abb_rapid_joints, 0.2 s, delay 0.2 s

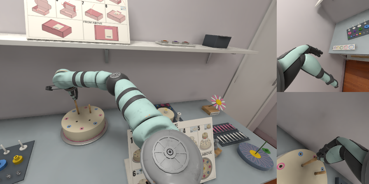R joints 88 63 -90 55 89 -80 100, 647 -488 214, 3 -4 -100, 54 -84 5, 0, tips 13 36 104, 20 42 105, 5 43 105. L joints 15 131 17 98 146 -85 48, 408 365 508, 0 0 -100, -100 0 0, 81, tips 13 10 103, 18 -89 104, 3 -90 105. Torso joints 283. Base. Head -66 27. Camera 77 -84 618, 32 -81 -48, -91 -41 8
T_ROB_R: MoveAbsJ [87.8,62.7,-89.5,55.2,89.0,-79.6,100.0], vmax, fine, tool0;
T_ROB_R: g_MoveTo 0.0;
T_ROB_R: Set_thumb [12.7,36.0,104.0];
T_ROB_R: Set_index [20.1,41.9,105.3];
T_ROB_R: Set_middle [5.4,43.1,104.6];
T_ROB_L: MoveAbsJ [15.0,130.6,17.1,98.4,146.5,-85.2,47.6], vmax, fine, tool0;
T_ROB_L: g_MoveTo 80.6;
T_ROB_L: Set_thumb [12.7,10.3,103.3];
T_ROB_L: Set_index [17.8,-89.1,104.3];
T_ROB_L: Set_middle [3.4,-89.5,105.2];
Set_torso [282.5];
Set_base [0.0,0.0,0.0];
Set_head [-65.9,26.8];

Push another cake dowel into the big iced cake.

T_ROB_R: MoveAbsJ [84.7,61.0,-89.6,53.3,86.8,-76.0,99.9], vmax, fine, tool0;
T_ROB_R: g_MoveTo 0.3;
T_ROB_R: Set_thumb [13.0,42.0,101.5];
T_ROB_R: Set_index [18.5,37.7,104.2];
T_ROB_R: Set_middle [4.5,39.7,103.5];
T_ROB_L: MoveAbsJ [13.3,131.6,17.9,97.7,146.8,-84.3,47.0], vmax, fine, tool0;
Set_head [-65.8,26.8];
